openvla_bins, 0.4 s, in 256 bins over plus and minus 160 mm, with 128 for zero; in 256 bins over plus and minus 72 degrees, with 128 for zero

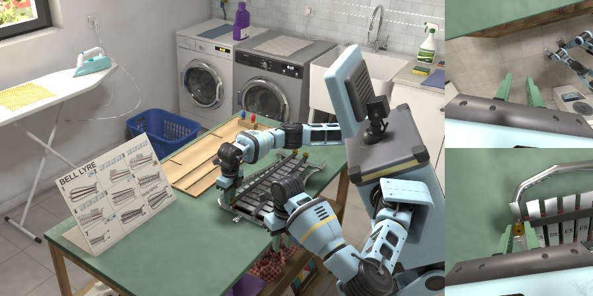R 29 199 1769, 1 85 52, 62 -41 67, 23. L 176 289 1360, -1 85 52, 89 -23 39, 29. Base. Camera 1145, 0 -86 -51

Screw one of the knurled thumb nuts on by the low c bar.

128 128 128 129 201 172 41 128 128 128 128 128 128 67 128 128 128
